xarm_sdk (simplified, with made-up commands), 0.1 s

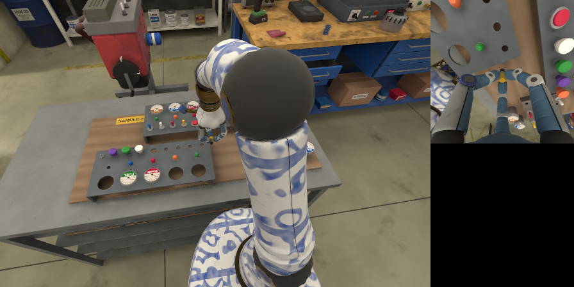R 458 90 986, -1 -1 -100, 63 -78 0, 11, tips 0 -13 146, 12 7 146, -12 7 146. Base. Camera 13 141 1543, 60 -9 -80, -14 -99 0
arm.set_servo_cartesian([457.6, 90.2, 986.3, -180.0, 0.5, 38.7])
arm.set_gripper_position(63)
arm.move_thumb(0.0, -12.8, 145.8)
arm.move_index(11.6, 6.6, 145.9)
arm.move_middle(-11.6, 7.2, 145.8)
base.move(0.0, 0.0, 0.0)

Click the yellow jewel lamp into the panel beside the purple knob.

arm.set_servo_cartesian([453.3, 144.6, 986.1, -179.3, 0.4, 39.7])
arm.set_gripper_position(50)
arm.move_thumb(0.0, 7.1, 133.9)
arm.move_index(-13.2, -7.9, 127.9)
arm.move_middle(13.3, -7.7, 127.8)
base.move(0.0, 0.1, 0.0)
